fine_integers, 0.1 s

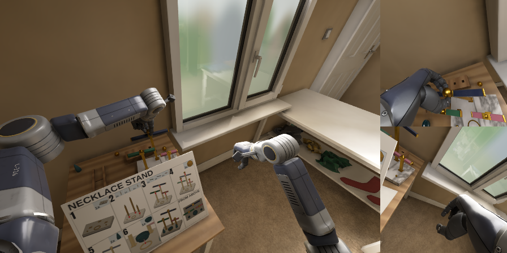R 505 -165 929, 0 0 -100, 95 30 0, 11, tips 15 29 124, 15 65 125, 6 43 74, -10 40 66, -22 39 60. L 611 238 986, -1 -1 -100, -62 -78 1, 18, tips 15 -29 124, 23 -65 125, 7 -60 125, -10 -40 64, -21 -39 58. Base. Head 4 39. Camera 120 6 1433, 77 6 -64, 7 -100 0
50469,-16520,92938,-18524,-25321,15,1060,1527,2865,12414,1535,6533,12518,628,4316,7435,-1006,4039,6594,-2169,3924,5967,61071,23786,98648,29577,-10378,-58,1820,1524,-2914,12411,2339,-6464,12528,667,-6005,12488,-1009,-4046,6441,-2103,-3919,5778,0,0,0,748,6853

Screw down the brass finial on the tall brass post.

50463,-16537,92937,-18527,-25324,25,1061,1543,2876,12418,1562,6459,12509,609,4342,7385,-1009,4038,6598,-2099,3925,5906,61067,24032,98679,26711,-16263,-44,222,1524,-3814,12211,2339,-5964,12428,567,-5405,12289,-1009,-4046,6141,-2056,-3867,5611,0,4,0,748,6853
